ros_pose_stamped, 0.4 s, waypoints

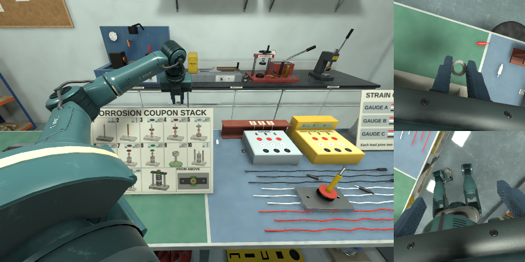R 335 -110 450, 0 0 -100, 0 -100 0, 110. L 484 546 239, 28 33 -90, 74 -67 -1, 22. Base. Head 44 34. Camera 93 61 505, 60 57 -56, 69 -72 0
right_pose: {position: {x: 0.3350, y: -0.1105, z: 0.4496}, orientation: {x: 1.000, y: 0.000, z: 0.000, w: 0.000}}
right_gripper: {position: 0.1100}
left_pose: {position: {x: 0.4838, y: 0.5464, z: 0.2389}, orientation: {x: -0.891, y: -0.395, z: -0.200, w: 0.095}}
left_gripper: {position: 0.0223}
base: {forward: 0.0000, left: 0.0000, turn_left: 0.000}
head: {pan: 0.766, tilt: 0.595}

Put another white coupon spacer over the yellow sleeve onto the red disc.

right_pose: {position: {x: 0.3350, y: -0.1105, z: 0.4494}, orientation: {x: 1.000, y: 0.000, z: 0.000, w: 0.000}}
left_pose: {position: {x: 0.5551, y: 0.4111, z: 0.2553}, orientation: {x: -0.961, y: -0.201, z: -0.187, w: 0.044}}
left_gripper: {position: 0.0135}
base: {forward: -0.0002, left: 0.0002, turn_left: 0.000}
